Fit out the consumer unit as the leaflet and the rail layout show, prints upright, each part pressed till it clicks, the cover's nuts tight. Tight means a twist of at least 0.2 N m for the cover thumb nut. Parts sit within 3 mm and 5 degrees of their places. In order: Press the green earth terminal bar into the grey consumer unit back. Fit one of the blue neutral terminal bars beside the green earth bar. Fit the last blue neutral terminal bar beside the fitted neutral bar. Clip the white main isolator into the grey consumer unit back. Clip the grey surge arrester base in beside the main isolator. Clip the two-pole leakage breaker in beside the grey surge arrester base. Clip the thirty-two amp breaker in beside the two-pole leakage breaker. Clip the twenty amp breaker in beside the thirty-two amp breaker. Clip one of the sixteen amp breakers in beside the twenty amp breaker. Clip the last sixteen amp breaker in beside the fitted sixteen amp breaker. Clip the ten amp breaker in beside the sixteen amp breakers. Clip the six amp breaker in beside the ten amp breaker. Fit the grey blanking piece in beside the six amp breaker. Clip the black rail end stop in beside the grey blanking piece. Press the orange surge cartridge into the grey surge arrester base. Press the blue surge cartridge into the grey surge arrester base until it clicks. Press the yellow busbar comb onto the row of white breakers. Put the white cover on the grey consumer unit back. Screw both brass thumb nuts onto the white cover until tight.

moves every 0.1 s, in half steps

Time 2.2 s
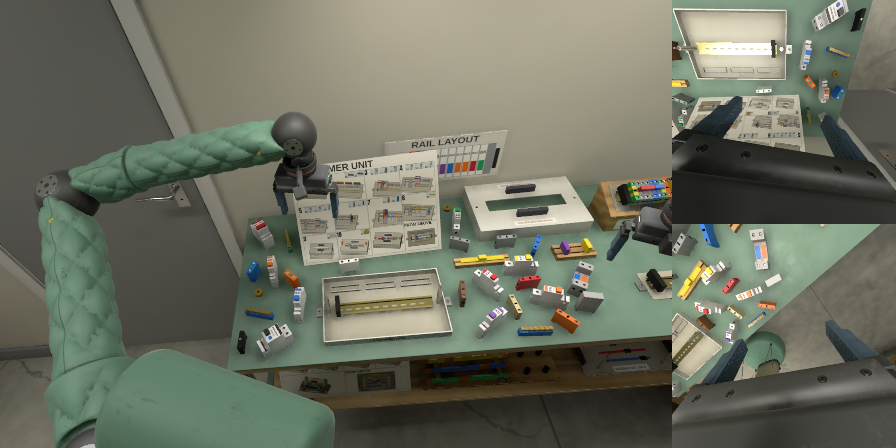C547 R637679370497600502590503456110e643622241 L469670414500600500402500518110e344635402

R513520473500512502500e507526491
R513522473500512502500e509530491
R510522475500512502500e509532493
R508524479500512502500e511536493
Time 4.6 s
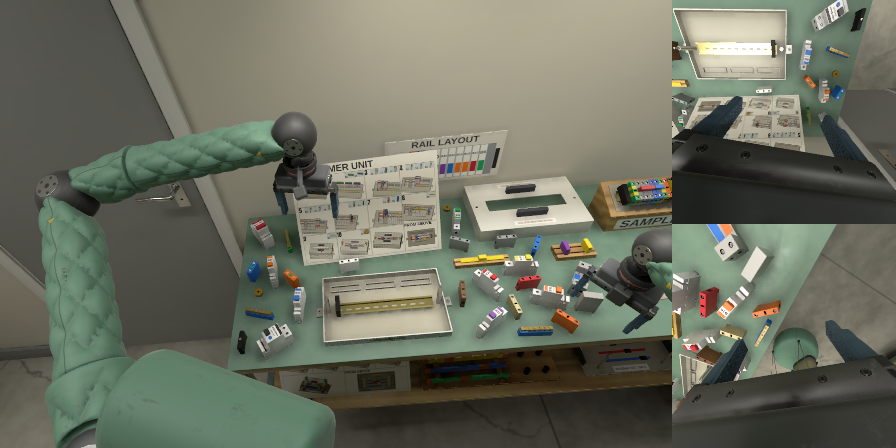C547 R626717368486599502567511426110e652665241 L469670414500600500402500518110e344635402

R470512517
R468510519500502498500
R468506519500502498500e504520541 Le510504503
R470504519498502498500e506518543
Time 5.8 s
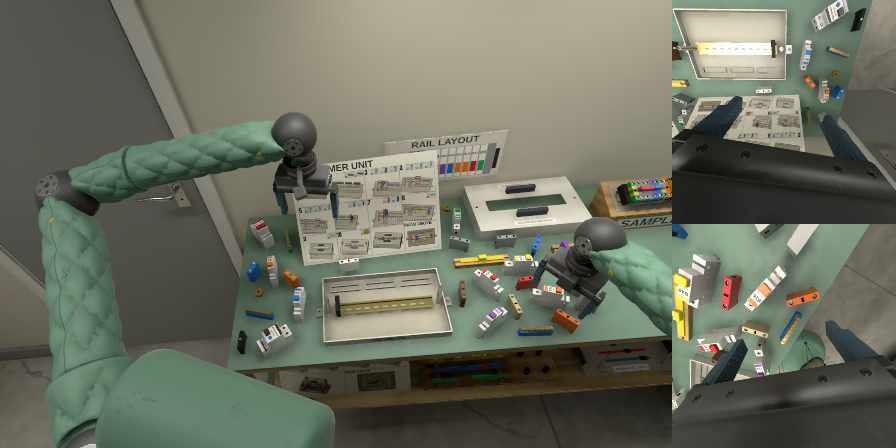C547 R610721380492600500564505424110e653671260 L469670414500600500402500518110e344635402

R479494512498500496500e503498534
R481494512500500496500e501498534
R483494510500500496500e501498530
R485494509500502496500e499500532
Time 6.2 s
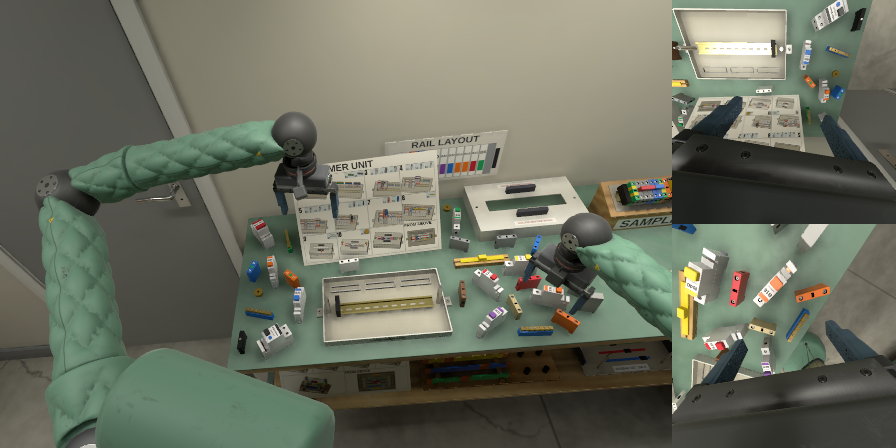C547 R606721383495600500564503424110e653670264 L469670415500600500402500518110e344635402

R485494507500502496500e501498528
R487494507500500496500e501496526
R487494505500500496500e501496526
R487494505e502498524
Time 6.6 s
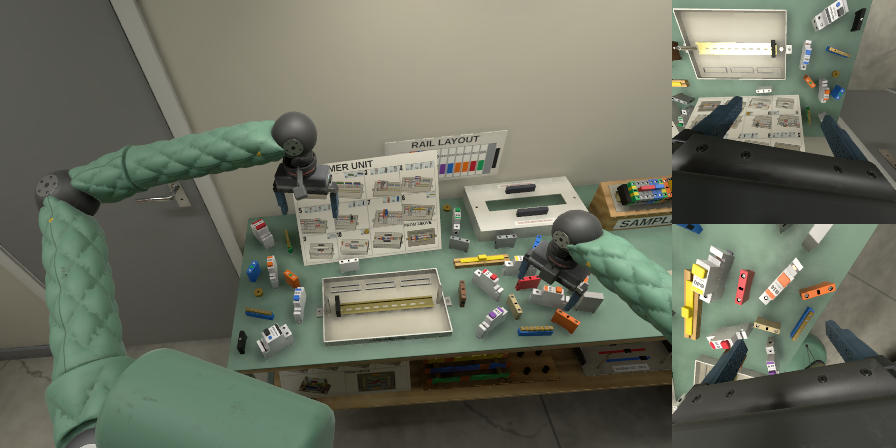C547 R603720385498600500564501423110e653669268 L469670414500600500402500518110e344635402

R490494503500500498500e500498522
R492494503500500498500e500498520
Re498498518
R496496502500500498500
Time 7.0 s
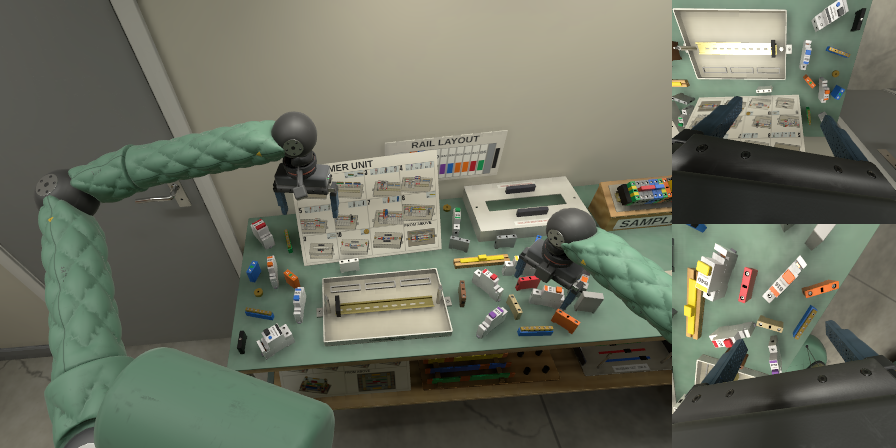C547 R602720386499600500564500423110e653668269 L469670414500600500402500518110e344634402

R496496500
hold
hold
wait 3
R494492497
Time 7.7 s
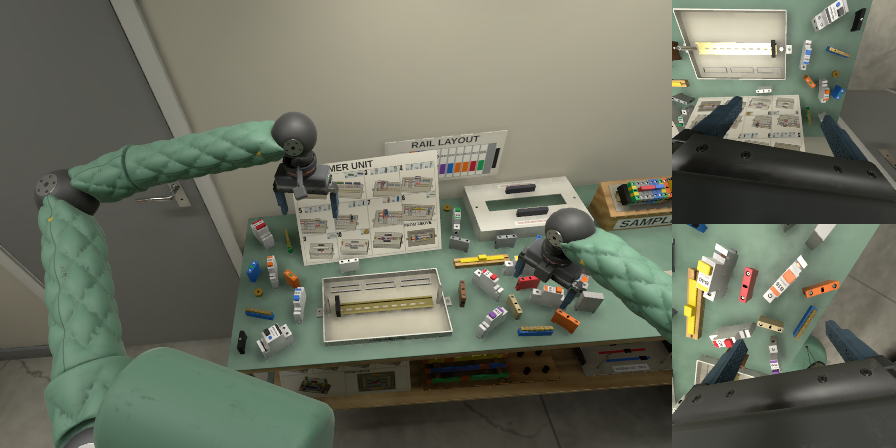C547 R602720386500600500564500423110e653668270 L469670414500600500402500518110e344634402

hold
hold
hold
L496496502500498498460
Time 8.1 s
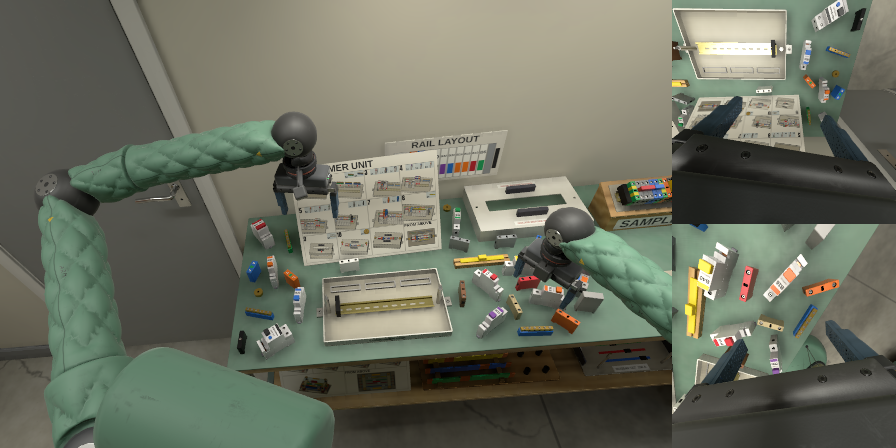C547 R601719386500600500564500423110e653668270 L469670415500600500402500518110e344634402

L491496507500498498460
L478498524500494496460
L463498545499488492460
L447498567497480488460
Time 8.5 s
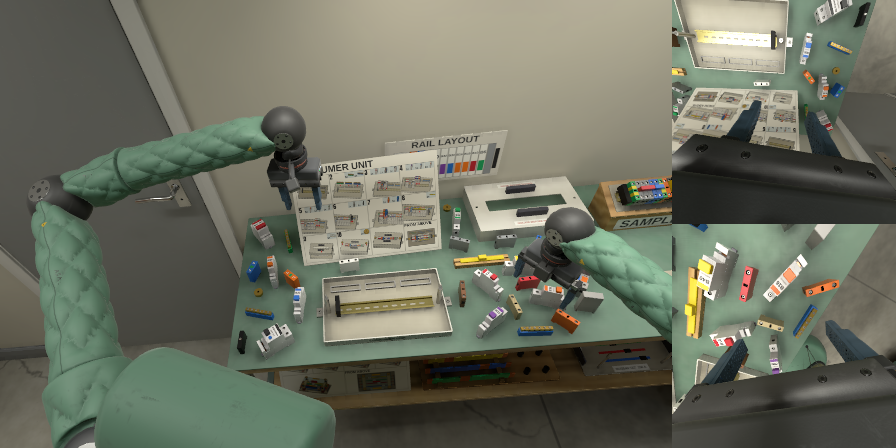C547 R601719386500600500564500423110e653668270 L463670422504600499401504511051e340637401

L435498586500476484468
L428498595500472482500
L426496601500472482500e450532477
L428496599502472484500e456524478
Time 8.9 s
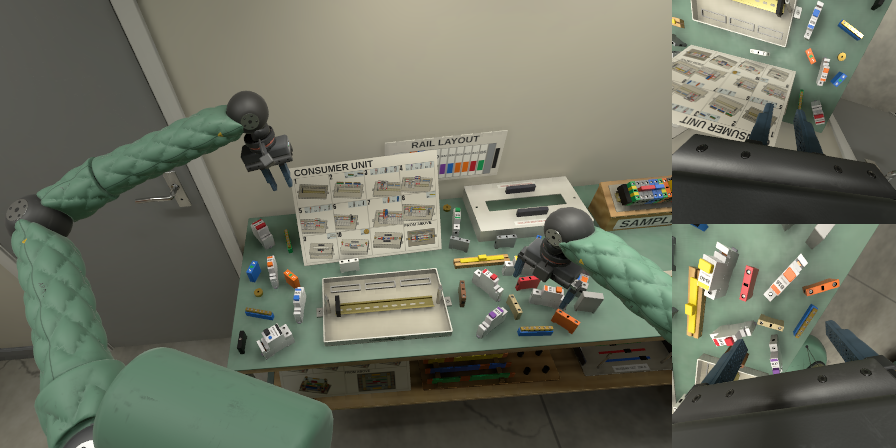C547 R601719386500600500564500423110e653669270 L448670443517599501402517491030e327644395

L435496590504474484500e468522483
Re499494512 L447496571503480486500e488514495
L459496552503486490500e488514495
L477496530503492494500e496512500
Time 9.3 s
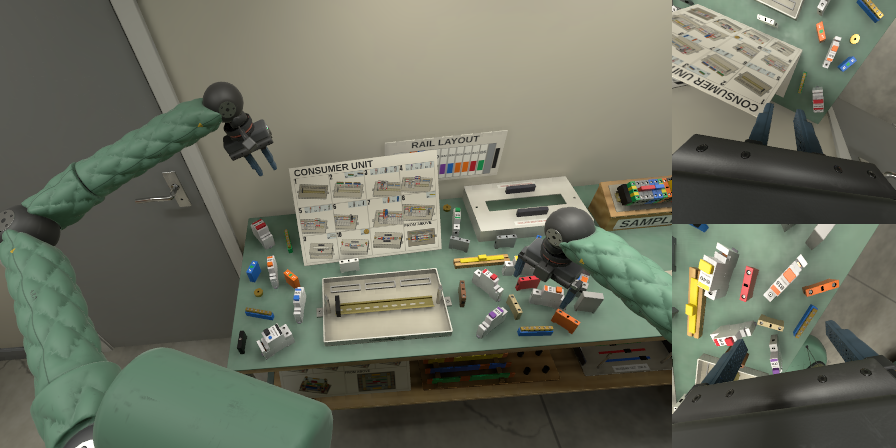C547 R601719386500600500564500423110e653668270 L438670457525597505406525478030e320647391

L487502513502496498500
L496514502
L498530498
L498556498
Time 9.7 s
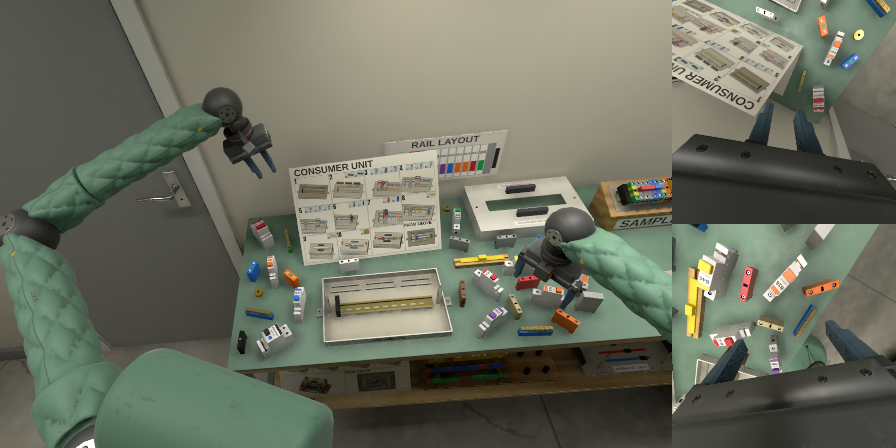C547 R602719386500600500564500423110e653668270 L438673458525597506406526478030e318649390

L496578498
L496592498e498538504
L498598498
L498600498
